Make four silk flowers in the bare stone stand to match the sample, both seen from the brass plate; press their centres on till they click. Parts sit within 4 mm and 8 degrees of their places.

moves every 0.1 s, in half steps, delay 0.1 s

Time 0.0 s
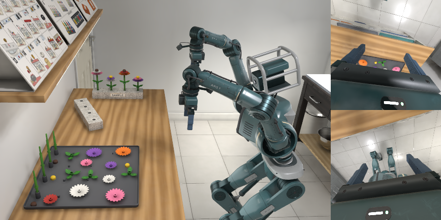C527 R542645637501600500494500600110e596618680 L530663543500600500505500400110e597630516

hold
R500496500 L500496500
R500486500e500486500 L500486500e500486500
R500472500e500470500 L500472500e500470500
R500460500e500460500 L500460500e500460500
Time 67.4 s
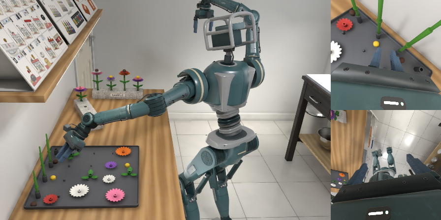C527 R561611739500600499583500556110e626583714 L390712532442570459442500582026e494649551

L502504473
L501500491
hold
L500500500
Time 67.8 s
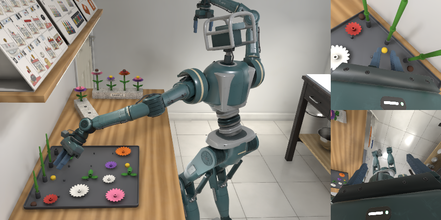C527 R561611739500600499583500556110e626583714 L390713525443570457439500579026e493649552

L497502499
L491512493
L481520486
L476528484
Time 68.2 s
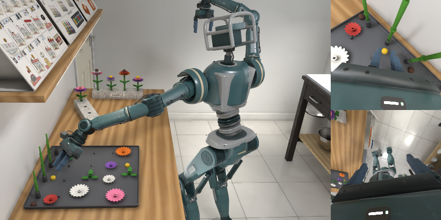C527 R561611739500600499583500556110e626583714 L389715523443570457439500579026e491650552

L479530485
L487528490
L494526496
L497524499
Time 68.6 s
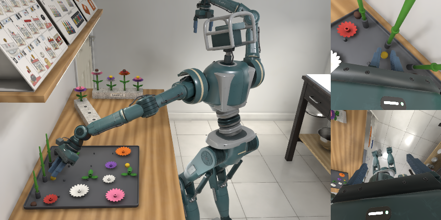C527 R561611739500600499583500556110e626583714 L385721521443570457439500579026e485653557

L499520498
L500512500
hold
L500500500
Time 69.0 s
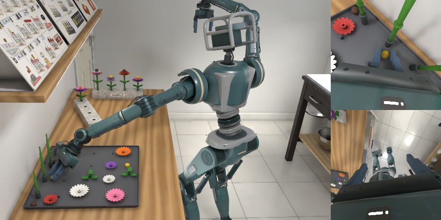C527 R561611739500600499583500556110e626583714 L385724521443570457439500579026e483655559

L500500500500500500474
hold
L500500500
hold
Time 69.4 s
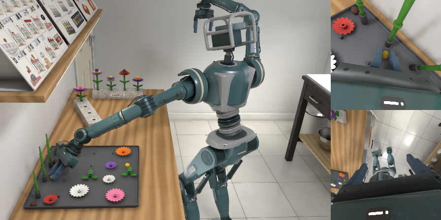C527 R561611739500600499583500556110e626583714 L385724521443570457439500579020e483655559

L500498500
L500482500
L501466502
L506464515499504498500
L509470537500508500500e529486477
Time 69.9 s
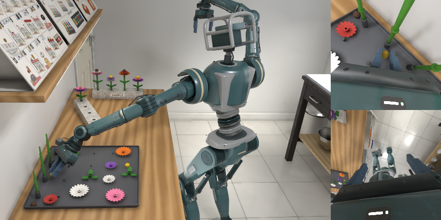C527 R561611739500600499583500556110e626583714 L385720521443570457439500579021e485653558

L515476567498512501500e539484473
L521478591498516501500e537484474
L519480603500520500500
L514480609502522499500
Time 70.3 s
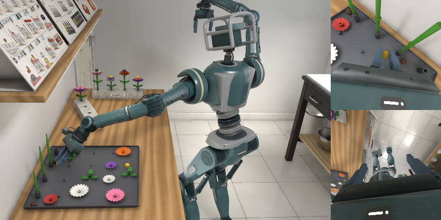C527 R561611739500600499583500556110e626583714 L389714537439570462447501585021e492650552

L505482611502520499500
L501484610500520500500
L497484612500522500500
L495482611500522500500e484508509
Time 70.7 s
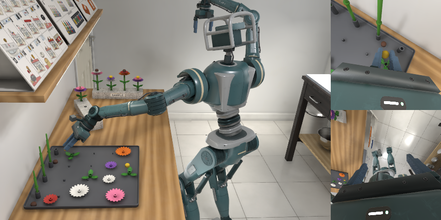C527 R561611739500600499583500556110e626583714 L390710560434570472461501592020e494647551

L491482608500520500500
L491482612502520499500
L492482610500520500500
L490480611500522500500
